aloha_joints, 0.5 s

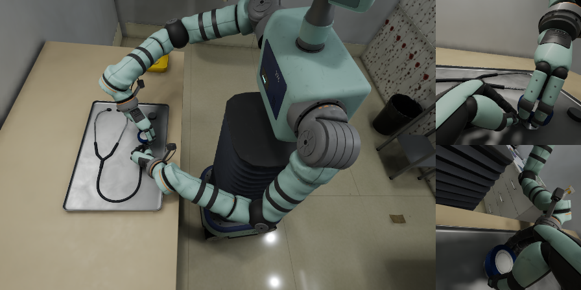R joints 67 30 -57 76 127 -94 -45, 468 -24 840, 0 -1 -100, -56 83 -1, 45, tips 13 11 105, 19 68 105, 3 69 105. L joints 18 14 -19 102 65 -57 48, 474 12 821, -9 -83 -55, -99 11 0, 0, tips 13 -35 104, 14 -47 106, 5 -38 52. Torso joints 232. Base. Camera 396 479 1561, -20 -51 -83, -98 16 13
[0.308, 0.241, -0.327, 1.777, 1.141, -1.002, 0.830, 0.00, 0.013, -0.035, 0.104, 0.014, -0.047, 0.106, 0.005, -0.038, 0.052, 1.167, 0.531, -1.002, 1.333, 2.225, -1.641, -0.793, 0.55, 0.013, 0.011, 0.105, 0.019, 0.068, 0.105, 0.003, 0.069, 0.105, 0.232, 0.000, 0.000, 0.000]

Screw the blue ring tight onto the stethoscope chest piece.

[0.309, 0.241, -0.327, 1.774, 1.140, -1.001, 0.829, 0.00, 0.020, -0.076, 0.076, 0.024, -0.004, 0.074, 0.005, -0.037, 0.053, 1.004, 0.708, -1.028, 1.862, 1.238, -1.196, 0.628, 0.38, 0.014, 0.022, 0.104, 0.017, 0.059, 0.104, 0.004, 0.063, 0.104, 0.232, 0.000, 0.000, 0.000]
